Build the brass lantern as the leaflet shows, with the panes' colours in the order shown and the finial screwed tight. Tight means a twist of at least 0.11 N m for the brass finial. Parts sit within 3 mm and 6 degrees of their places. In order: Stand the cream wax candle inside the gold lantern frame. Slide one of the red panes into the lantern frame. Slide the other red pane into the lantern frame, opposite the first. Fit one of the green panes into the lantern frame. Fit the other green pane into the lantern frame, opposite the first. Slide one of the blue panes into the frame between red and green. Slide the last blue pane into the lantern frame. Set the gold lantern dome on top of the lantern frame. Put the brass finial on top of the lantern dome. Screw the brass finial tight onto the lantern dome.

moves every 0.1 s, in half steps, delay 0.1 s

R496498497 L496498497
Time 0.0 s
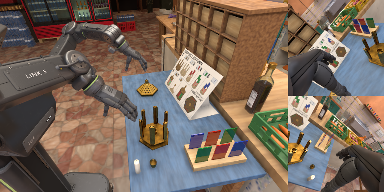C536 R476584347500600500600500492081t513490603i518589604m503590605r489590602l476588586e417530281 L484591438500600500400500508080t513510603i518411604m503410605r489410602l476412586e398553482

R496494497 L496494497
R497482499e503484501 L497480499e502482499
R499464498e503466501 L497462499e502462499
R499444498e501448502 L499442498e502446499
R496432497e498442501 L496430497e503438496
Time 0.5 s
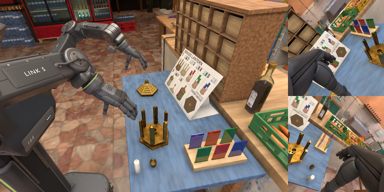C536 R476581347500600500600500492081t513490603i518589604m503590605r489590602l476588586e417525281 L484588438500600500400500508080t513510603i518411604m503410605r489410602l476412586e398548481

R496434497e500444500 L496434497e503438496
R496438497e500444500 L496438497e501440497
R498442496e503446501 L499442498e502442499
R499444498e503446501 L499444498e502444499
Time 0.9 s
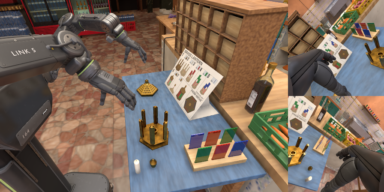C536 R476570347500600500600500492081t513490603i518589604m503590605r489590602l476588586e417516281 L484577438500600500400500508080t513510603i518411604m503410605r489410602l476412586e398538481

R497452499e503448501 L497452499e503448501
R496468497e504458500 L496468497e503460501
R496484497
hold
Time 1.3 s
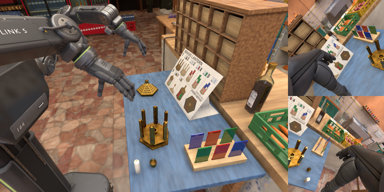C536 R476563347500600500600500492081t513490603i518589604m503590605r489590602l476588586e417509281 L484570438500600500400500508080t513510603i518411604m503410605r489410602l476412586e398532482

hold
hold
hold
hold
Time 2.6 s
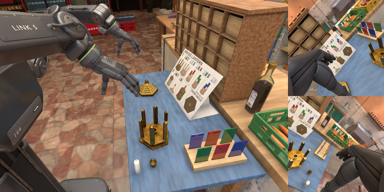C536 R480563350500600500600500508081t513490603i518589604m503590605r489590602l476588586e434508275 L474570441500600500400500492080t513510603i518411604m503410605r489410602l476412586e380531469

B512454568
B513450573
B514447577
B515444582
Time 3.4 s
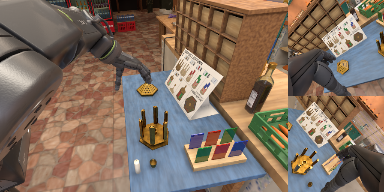C536 R488563361500600500587500550081t513490603i518589604m503590605r489590602l476588586e480508275 L444570440500600500413500450080t513510603i518411604m503410605r489410602l476412586e347531425

B516440588
B516441586
B516443584
B515445581
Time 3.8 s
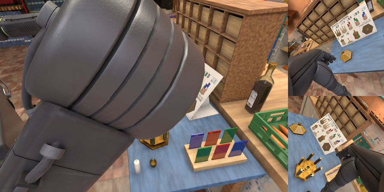C536 R491563369500600500572500570081t513490603i518589604m503590605r489590602l476588586e504508283 L428570435500600500428500430080t513510603i518411604m503410605r489410602l476412586e338531395

B514448578
B513450573
B512453568
B511457562
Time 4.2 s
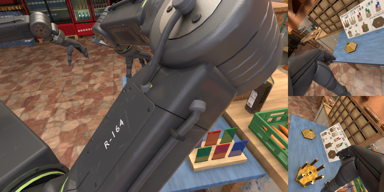C536 R491563376500600500555500584081t513490603i518589604m503590605r489590602l476588586e523508294 L416570427500600500445500416080t513510603i518411604m503410605r489410602l476412586e336531369

B510462555
B508467548
B506472541
B505477534
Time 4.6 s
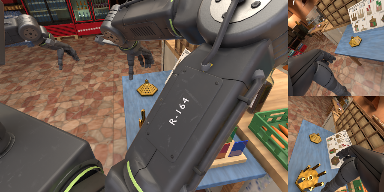C536 R491563381500600500541500591081t513490603i518589604m503590605r489590602l476588586e533508304 L409570419500600500459500409080t513510603i518411604m503410605r489410602l476412586e338531351

B504483525
B503488517
B501494508
hold
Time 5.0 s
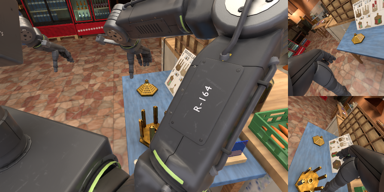C536 R491563383500600500535500594081t513490603i518589604m503590605r489590602l476588586e537508308 L406570416500600500465500406080t513510603i518411604m503410605r489410602l476412586e339531345

hold
hold
hold
Ri501500500r500489501l500497502
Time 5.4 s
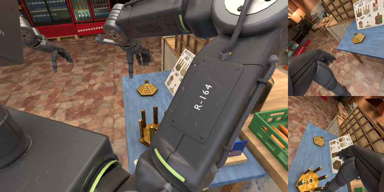C536 R490563383500600500535500594081t513490603i518589604m503590605r489590602l476588586e537508308 L405570416500600500465500406080t513510603i518411604m503410605r489410602l476412586e339531345

Rm501500500r500467495l501480506
Ri502500500m502500500r501449473l505453495
Rr502458459l506450470
Rr502480461l504470461
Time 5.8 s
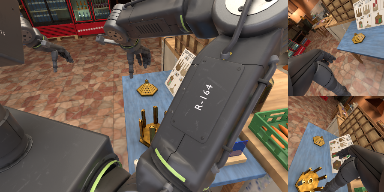C536 R490563383500600500535500594081t513490603i519589604m505590605r490543586l480550588e537508308 L405570416500600500465500406080t513510603i518411604m503410605r489410602l476412586e339531345

Rr501496482
Rl500500489
Rt500501500i500497501m500499500r500500497l500501495
R501508488500488500500t500506501i500491501m500493500
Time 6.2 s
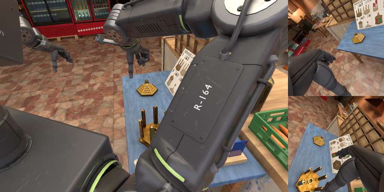C536 R490563383500600500535500594081t513489603i520589604m505590605r492533559l482532552e537508308 L405570416500600500465500406080t513510603i518411604m503410605r489410602l476412586e339531345

R498522476500472500500t500512501i500486501m500488500
R494544455500448500500t500515501i500488500m500488500
R494564438500426500500t500513500i500490500m500488500
R492580425500410500500t500512500i500489500m500488500e587564467
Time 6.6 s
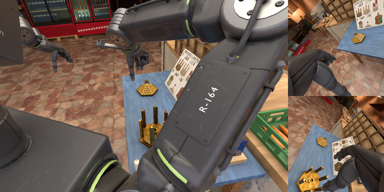C536 R489567379501600500518500598060t513503605i520574606m505577605r492533556l482533550e545513306 L405570416500600500465500406080t513510603i518411604m503410605r489410602l476412586e339531345

R490586419501400502500t500506500i500490500m500488500e587576467
R489588415499396503500t500506500i500496500m500495500e580582468
R486588415498396501500t500504500i500497500m500495500
R486590415498396501500
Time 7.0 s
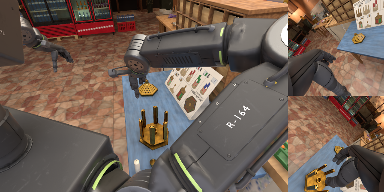C536 R488581366501600500464500593040t513513605i520564606m505565605r492533556l482533550e558525301 L405570416500600500465500406080t513510603i518411604m503410605r489410602l476412586e339531345

R487592416500396500500i500497500m500498500
R488604418499396503500t500510499i500494499m500495499r500501498l501500499
R489618420499398503500t500502500i500501500m500500499r500501500l501500500e533598510
R488636427499408503500i500502500m500501500e521596523
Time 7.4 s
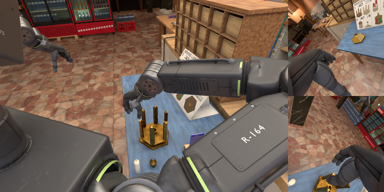C536 R486597353501600500418501558029t513519604i520559605m505561605r492534555l482533549e566541300 L405570416500600500465500406080t513510603i518411604m503410605r489410602l476412586e339531345

R491650437499420503500r500500501e507592535
R491658450498440501500t500498500
R494660464500458500500
R497640477500476500500
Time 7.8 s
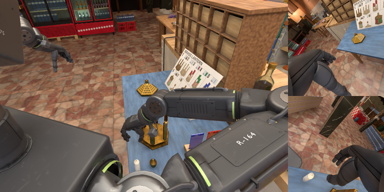C536 R484621344500600500402500518033t513516604i520562605m505563605r492534556l483533550e567555306 L405570416500600500465500406080t513510603i518411604m503410605r489410602l476412586e339531345

R499612485
R500572491500494500500
R502538495
hold
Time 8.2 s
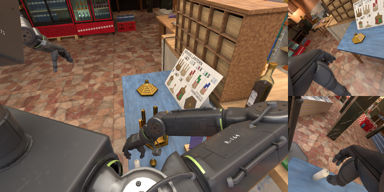C536 R484639342500600499401500510034t513516604i520562605m505563605r492534556l483533550e565564309 L405570416500600500465500406080t513510603i518411604m503410605r489410602l476412586e339531345

hold
R499500498
hold
hold
R501516497t500501500i500499500e497504506
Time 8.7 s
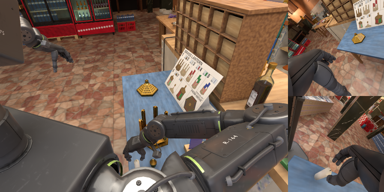C536 R484640342500600500400500510034t513516604i520562605m505563605r492534556l483533550e565564309 L405570416500600500465500406080t513510603i518411604m503410605r489410602l476412586e339531345

R501534497t500508499i500496499m500497499r500500499e496514509
R501548497503500501500t500502500i500498500m500498500r500499500e491520514
R501548497t500508498i500496499m500496499r500500499e491526512
R501534497t500498500i500501500m500500501r499500500
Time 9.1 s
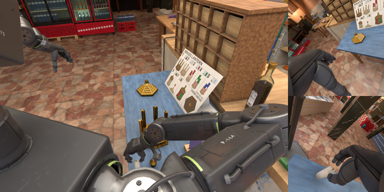C536 R484646342500600500400500510027t513520604i520560605m505560605r492534555l483533550e564567311 L405570416500600500465500406080t513510603i518411604m503410605r489410602l476412586e339531345

Rr500501500
R501506497t500496501r500500501
hold
hold
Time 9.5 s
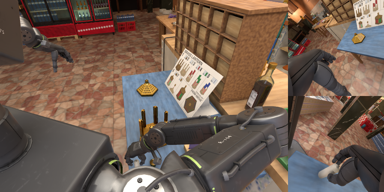C536 R484649342500600501400500510030t513518604i520560605m505561606r492534556l482533550e564568311 L405570416500600500465500406080t513510603i518411604m503410605r489410602l476412586e339531345

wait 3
R501498497
hold
hold
R500500496t500505500i500496500m500494499
hold
Rt500505500m500495500
R501500497i500496500
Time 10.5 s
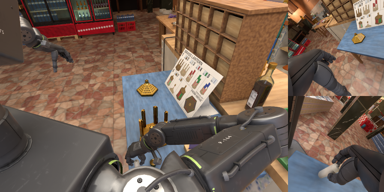C536 R484649342500600501400500510021t513522604i520557605m505555605r492534556l482533550e564568311 L405570416500600500465500406080t513510603i518411604m503410605r489410602l476412586e339531345

Rt501509498m500496499r500500499
R501496497t502521492i499491497m500490495r500500497l500500498
R499476498t503529487i498487495m499486493
R500446500t502523490i498488496m499488494l500500498
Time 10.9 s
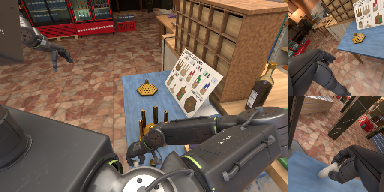C536 R484649342500600501400500510015t513527604i520554605m505554605r492534554l482533549e564568311 L405570416500600500465500406080t513510603i518411604m503410605r489410602l476412586e339531345

R505406509500502500500t502522491r500500498l500500498
R510376519500504500500t501519493i498489497m500489496r500500498
R519360540500506500500t501516494i499491497m500491497r500500498l501500498e512432471
R529360562500508500500t500513496i499493498m501493498r500500498e505438479
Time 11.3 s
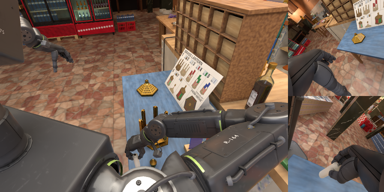C536 R485634344500600501401500511014t513527604i520554605m504554605r492533552l482533546e567559307 L405570416500600500465500406080t513510603i518411604m503410605r489410602l476412586e339531345

R538376588500510500500t500510497i499495499m501494498r500500498l500501498e497452495
R548394610500512500500t500507498i499496499m500495498r500500498l500500498e489468513
R556418629500514500500t500506498i500497499m500496498r500501498l500500498e482480530
R560436638500516500500t500504499i500498499m500497499l500501499e475490543
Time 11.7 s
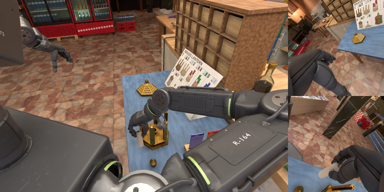C536 R491614358500600501401500517016t513526604i520555605m505554605r492533549l482534544e566553307 L405570416500600500465500406080t513510603i518411604m503410605r489410602l476412586e339531345

R562450641500516500500t500505499e469496553
R560462636500516500500t500510497i499496499m500495498r500501499e465502557
R549484608502514499500t501514495i499494498m500493497e468508551
R535506574502510499500e477516537
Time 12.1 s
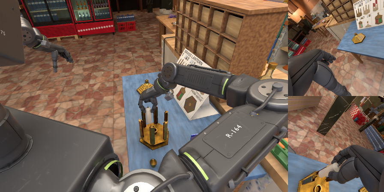C536 R501606381500600500403500525016t513526604i520554605m505554605r492535548l482535543e561553316 L405570416500600500465500406080t513510603i518411604m503410605r489410602l476412586e339531345

R521514539t501514496i499493498m500492497r499501499e486510521
Rt501516495i499492498m499491497e494510510
Rt501517494i499491498m499490496
Rt501516495i499492498m500491497
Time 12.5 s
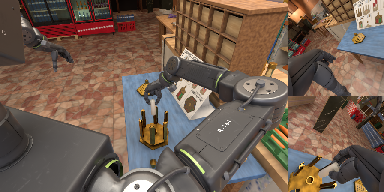C536 R504608389500600500404500528015t513526604i520554605m505554605r491536547l482535543e559554318 L405570416500600500465500406080t513510603i518411604m503410605r489410602l476412586e339531345

Rt501513496i499494498m500493497
Rt501511497i499495499m500494498
R501510497501500502500t500507498i499497499m500496498
R502530499500500504500t500505499i499498500m500497499
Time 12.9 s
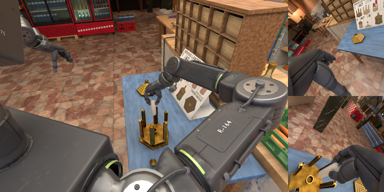C536 R504608389500600500404500529015t513526604i520554605m505554605r491536547l482535543e559555318 L405570416500600500465500406080t513510603i518411604m503410605r489410602l476412586e339531345

R504560498501500506500t500504499i499499499
R504588498m500497499r500500501l500500501e500546504
R504606498t500504499m500498499r500500502e495552512
R501614497t501506499i500497500m500496499e492554511
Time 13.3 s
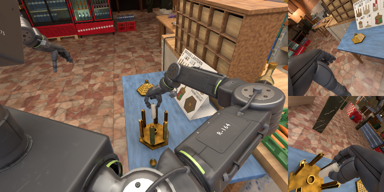C536 R505618389498600501404497528017t512525604i520555605m505554605r491536548l482535544e559561319 L405570416500600500465500406080t513510603i518411604m503410605r489410602l476412586e339531345

R501604497t501511497i499495499m500494498e491554509
R500582496t501513496i499494499m500493498r500500499e491544509
R501558497t501512497l500500499
R500542496t500509498i499496499m500495498r500501498
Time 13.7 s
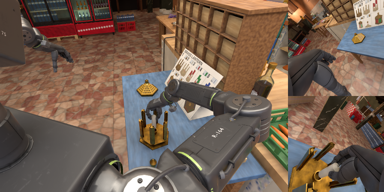C536 R505634389497600501404497528016t513526604i520554605m505554605r491536549l482535544e558569320 L405570416500600500465500406080t513510603i518411604m503410605r489410602l476412586e339531345

R501534497t500507498i500497499m500496498
R501530497t500505499m500497499r501500500
R501524497t500503499i500499499r500499501l501500501
R501514497i499499500m500498500r500499503l501499502
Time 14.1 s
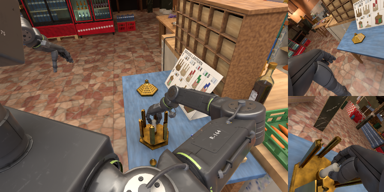C536 R505640389497600501404497528016t513525605i520554605m505554605r492536547l481535543e557572321 L405570416500600500465500406080t513510603i518411604m503410605r489410602l476412586e339531345

Rt500502499r500499503l501499503
Rt500504499r500499503
hold
Rt500506499i500498500m500497499r499500500
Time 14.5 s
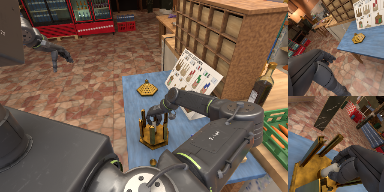C536 R505642389497600501404497528017t513524604i519554605m505554606r492534551l482534546e557572321 L405570416500600500465500406080t513510603i518411604m503410605r489410602l476412586e339531345

Rt500504499r500500499
Rt500501500i500499500m500499500
R501498497t500499500i500501500m500501500r501500500
Rt500498500i500502500m500502500
Rt500498500i500502500m500502500
Rt500497500i500503500m500503500
Rt500496500i500504500m500505500r499500501l500500501
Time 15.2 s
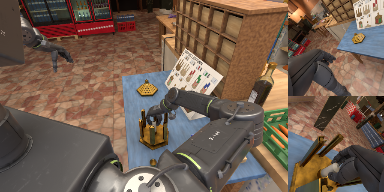C536 R505641389498600501404497528021t512522604i520557606m505556606r492534551l482534546e557572321 L405570416500600500465500406080t513510603i518411604m503410605r489410602l476412586e339531345

Rr499500502l500499502
Rl500499502
R501486497t500501500i500499500m500499500r500500502l500499502
R501462497t500501500r500500502
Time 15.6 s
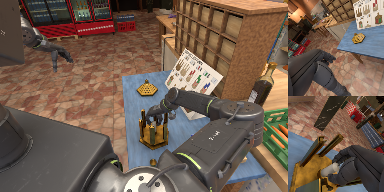C536 R505641389498600501404497529029t512519604i520560606m505560606r491534553l482533548e557572321 L405570416500600500465500406080t513510603i518411604m503410605r489410602l476412586e339531345

R501424497l500500501e510458493
R501386497r500500501e511440492
R524382489501512502500e523436472
R568410475500534504500e546450430
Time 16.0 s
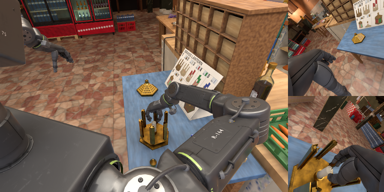C536 R505629389498600501404497529026t512520604i520559606m505559606r492534555l482533550e559564319 L405570416500600500465500406080t513510603i518411604m503410605r489410602l476412586e339531345

R612452460501554506500r500500501e560468397
R643486448504568507500e564486375
R654504444505574509500e557496365
R656512443506576508500e546504366
